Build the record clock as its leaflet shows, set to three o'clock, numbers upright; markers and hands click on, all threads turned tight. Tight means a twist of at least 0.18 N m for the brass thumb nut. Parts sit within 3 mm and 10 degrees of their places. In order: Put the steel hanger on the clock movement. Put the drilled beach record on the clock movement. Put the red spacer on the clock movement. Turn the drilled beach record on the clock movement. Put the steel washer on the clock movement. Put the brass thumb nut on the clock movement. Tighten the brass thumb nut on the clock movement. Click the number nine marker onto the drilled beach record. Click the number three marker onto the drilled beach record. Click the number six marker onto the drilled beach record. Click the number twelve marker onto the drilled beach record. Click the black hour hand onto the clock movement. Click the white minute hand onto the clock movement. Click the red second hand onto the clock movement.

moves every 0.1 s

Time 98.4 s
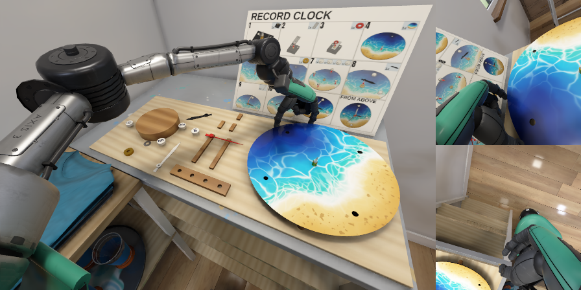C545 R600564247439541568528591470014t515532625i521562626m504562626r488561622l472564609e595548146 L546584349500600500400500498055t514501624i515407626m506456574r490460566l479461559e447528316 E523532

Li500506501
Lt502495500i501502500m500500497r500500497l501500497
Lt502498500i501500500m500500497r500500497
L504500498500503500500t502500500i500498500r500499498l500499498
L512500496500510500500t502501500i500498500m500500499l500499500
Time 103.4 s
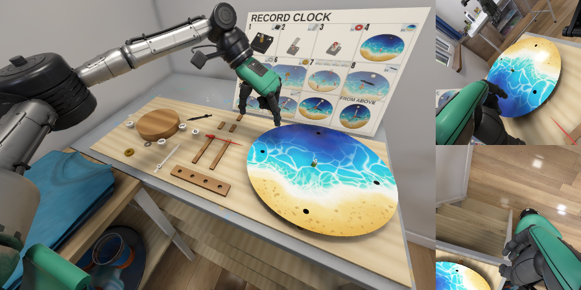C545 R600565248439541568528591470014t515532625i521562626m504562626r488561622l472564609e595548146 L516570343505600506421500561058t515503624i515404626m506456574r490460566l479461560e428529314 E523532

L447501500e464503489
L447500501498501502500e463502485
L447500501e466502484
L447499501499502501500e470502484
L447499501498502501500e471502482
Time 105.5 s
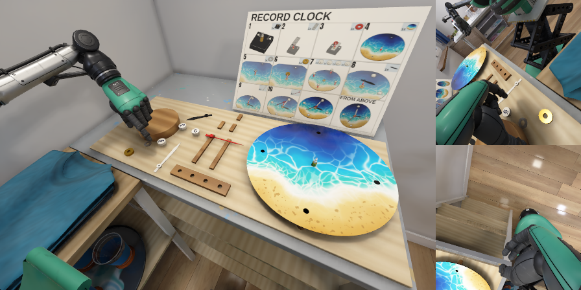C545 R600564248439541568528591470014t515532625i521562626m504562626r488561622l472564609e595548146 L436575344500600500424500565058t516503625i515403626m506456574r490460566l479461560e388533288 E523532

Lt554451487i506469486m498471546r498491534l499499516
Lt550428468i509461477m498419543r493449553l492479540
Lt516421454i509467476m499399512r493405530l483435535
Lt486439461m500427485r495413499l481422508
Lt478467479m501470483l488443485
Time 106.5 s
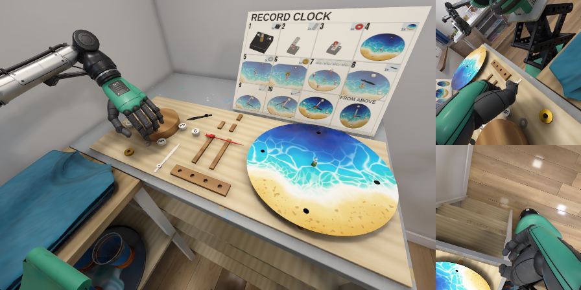C545 R600564248439541568528591470014t515532625i521562626m504562626r488561622l472564609e595548146 L436575344500600500424500565000t547423588i516426629m505440609r486435612l466423604e388533288 E523532

Lt473537494i501540497m502534458r506546452l514557460
Lm501507481l510520463
Lt489512496i500503499m500502493r500501493l503502487
Lt496503498m500500495r500500494l501500495
L500504500t497502499i500501500r500499495
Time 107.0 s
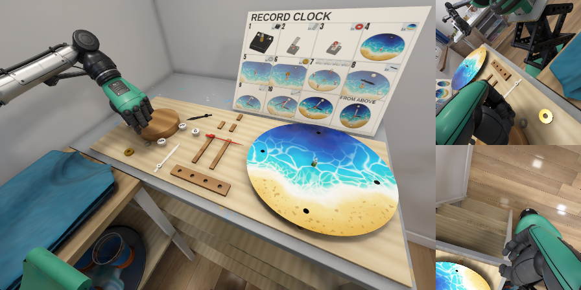C545 R600564248439541568528591470014t515532625i521562626m504562626r488561622l472564609e595548146 L436576344500600500424500565000t522455581i518451625m506457575r490460568l478462561e388533288 E523532

L500512502
L500519503i500501500
L500521504
L500518503
L500513501
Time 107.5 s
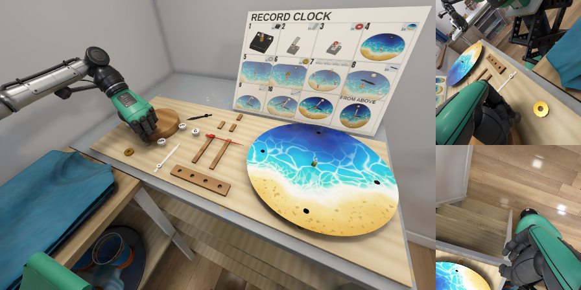C545 R600564248439541568528591470014t515532625i521562626m504562626r488561622l472564609e595548146 L436585345500600500424500565000t521455581i517452625m506456575r490460566l478461560e389535289 E523532

L500510500
L500508500
L500506500
hold
hold
hold
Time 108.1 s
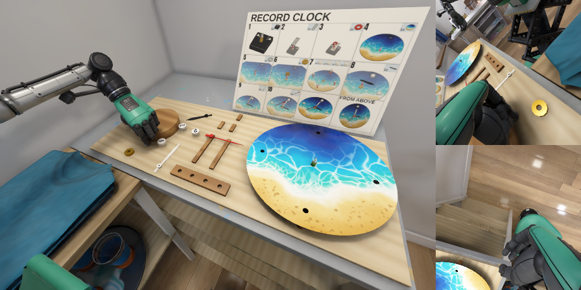C545 R600565248439541568528591470014t515532625i521562626m504562626r488561622l472564609e595548147 L436587346501600500424500565000t521456581i518453624m506456575r490460566l478461560e389535290 E523532

L498504498i499498501
L497504495
L496504494
L495504493
L495504493
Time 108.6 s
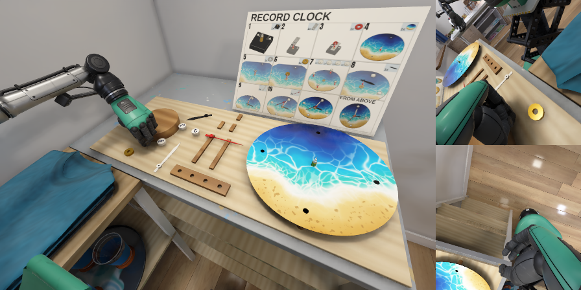C545 R600564248439541568528591470014t515532625i521562626m504562626r488561622l472564609e595548146 L435588343500600501424500565000t521456581i518454624m506456575r490460566l478461560e387535287 E523532

L496503494i499496501
L496503494
L496502493i499496501
hold
L498501498i499495502
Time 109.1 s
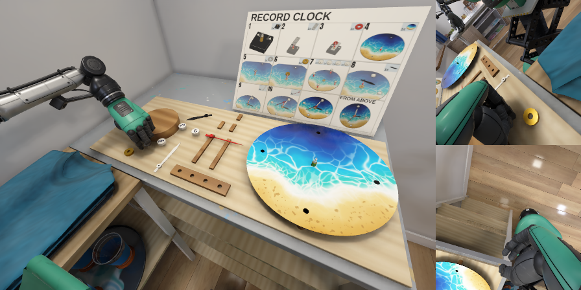C545 R600564248439541568528591470014t515532625i521562626m504562626r488561622l472564609e595548146 L433588341501600501424500565000t521456580i518455624m506456575r490460566l478461560e385535285 E523532

L498494499
L499485499i499494502
L500478499i500498501
L500476499i500501500
L500478500
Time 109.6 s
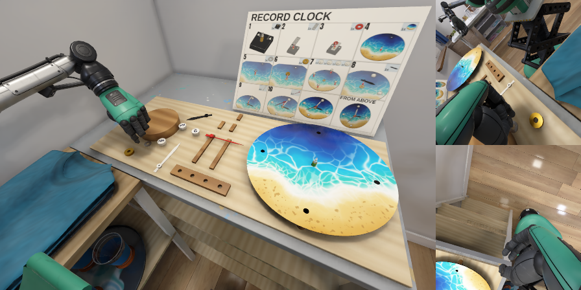C545 R600564248439541568528591470014t515532625i521562626m504562626r488561622l472564609e595548146 L433578340500600501424500565000t521456581i517451625m506456575r490460566l478461560e385534284 E523532

L500481501
L500490500
L500497500
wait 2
Lt500500502i500496501
Lt499502517i498482504
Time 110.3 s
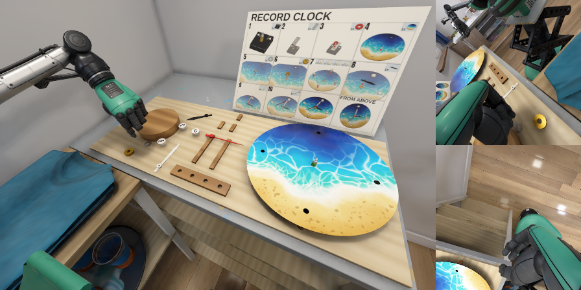C545 R600564248439541568528591470014t515532625i521562626m504562626r488561622l472564609e595548146 L433575340500600500424500565000t521456581i517452624m506456575r490460566l478461560e385534285 E523532

Lt497519537i497466504
Lt495547540i498455501
Lt496550524i500459496l501500500
Lt497537505
Lt499516497i500487496
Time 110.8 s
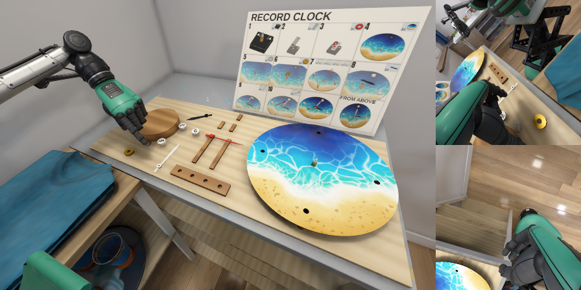C545 R600564248439541568528591470014t515532625i521562626m504562626r488561622l472564609e595548146 L433575340500600500424500565066t515508624i515398625m506456575r490460566l479461560e385534285 E523532

hold
hold
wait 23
Lt511494502i501494498m500500503
Lt543467499i504478490m499494524r500501512l500501503
Lt559437483i508468482m497457549r497484541l498496523
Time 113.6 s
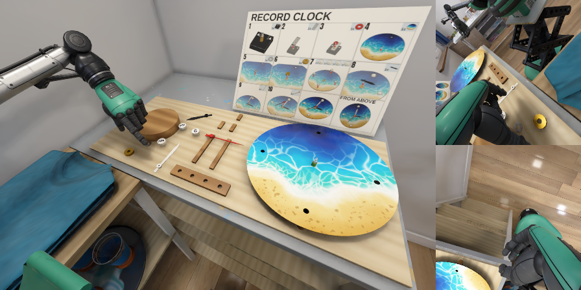C545 R600564248439541568528591470014t515532625i521562626m504562626r488561622l472564609e595548146 L433575340500600500424500565063t532503625i516392623m506457583r490460569l479462561e385534285 E523532

Lt543415463i509468478m498404531r493437551l489465543
Lt499416453i507477480m500401499r492403521l484427529
Lt482447469m501437477r495415488l483423498
Lt484478486i502495495m501486491r500466485l490459488
Lt492495499i499503503m500503503r501493494l499490493
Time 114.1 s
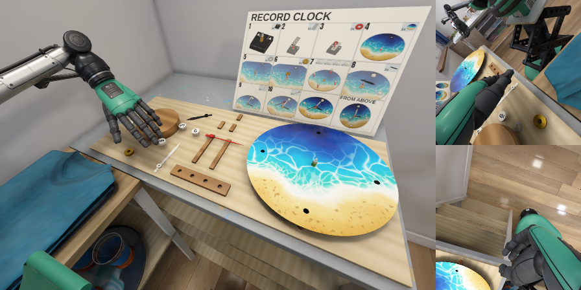C545 R600564248439541568528591470014t515532625i521562626m504562626r488561622l472564609e595548146 L433575340500600500424500565030t562400577i526361602m504350606r482361604l461383591e385534285 E523532

Lt495509507i492530521m499535519r501517511l500503502
Lt490523512i490564526m500582507r503562513l503528512
Lt480537508i494573517m502593472r506591482l511566499
Lt469544497i499555503m503562453r506573454l515570471
Lt476532493m502521465r504532454l509543458
